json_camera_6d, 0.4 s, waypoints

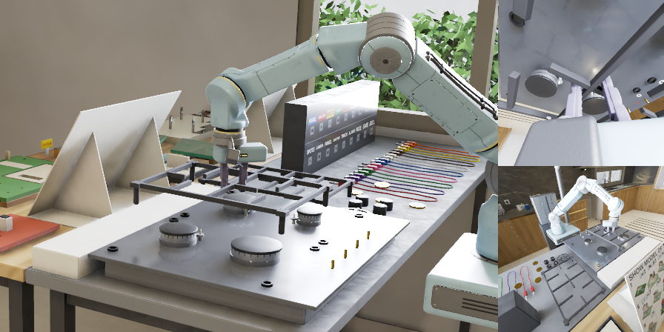R -45 42 1703, -5 97 24, 95 -3 32, 27. Base. Camera 585, 5 -97 -23
{"arm": {"position": [-0.045, 0.042, 1.703], "rotation": [-0.317, -0.245, 0.916, 0.947, -0.035, 0.318], "gripper": 0.027}, "base": [0.000, 0.000, 0.000]}

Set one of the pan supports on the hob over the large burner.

{"arm": {"position": [-0.071, 0.079, 1.603], "rotation": [-0.325, -0.245, 0.913, 0.945, -0.036, 0.326], "gripper": 0.000}, "base": [0.000, 0.000, 0.000]}
